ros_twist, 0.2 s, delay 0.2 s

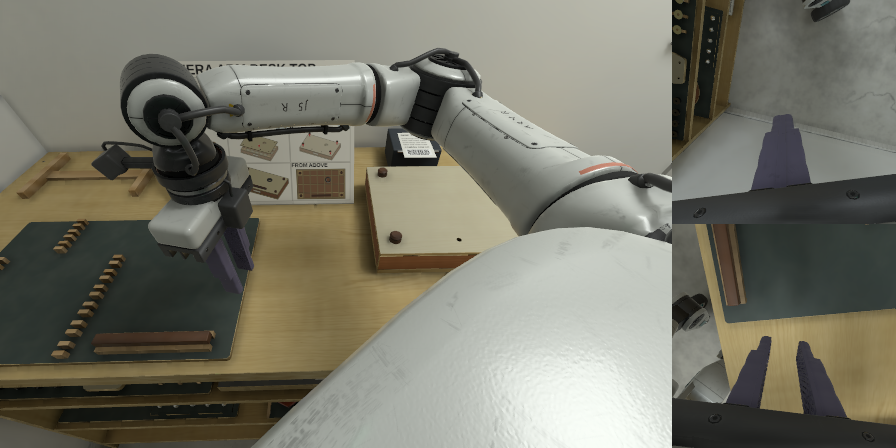R 413 -114 99, 0 -1 -100, 59 -81 0, 30. L 336 368 160, 0 0 -100, -95 31 0, 0. Base. Head -42 46. Camera 130 -54 466, 52 -46 -72, -67 -74 0

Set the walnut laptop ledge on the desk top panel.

right_twist: {linear: {x: 0.074, y: 0.264, z: -0.001}, angular: {x: -0.01, y: 0.01, z: 0.37}}
right_gripper: {position: 0.030}
left_twist: {linear: {x: 0.000, y: 0.000, z: 0.000}, angular: {x: 0.00, y: 0.00, z: 0.00}}
left_gripper: {position: 0.000}
cmd_vel: {linear: {x: 0.000, y: 0.000}, angular: {z: 0.00}}
head: {pan: 0.00, tilt: 0.00}
